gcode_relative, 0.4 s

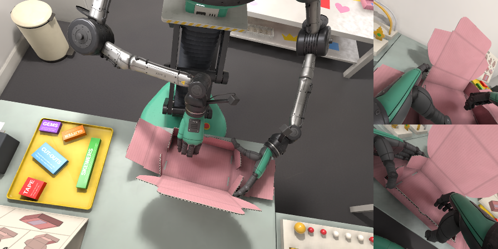R 397 2 812, -15 -1 -99, 99 -1 -15, 66, tips 15 6 124, 21 87 125, 4 87 125, -12 87 122, -27 89 109. L 479 127 813, 0 -93 -38, -100 -3 7, 96, tips 27 38 105, 23 -134 105, 4 -140 114, -16 -137 105, -31 -124 84. Base. Camera 680 -75 1524, -43 7 -90, -6 99 10

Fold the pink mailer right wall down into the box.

T1 G91 G1 X0.8 Y-0.5 Z-29.5
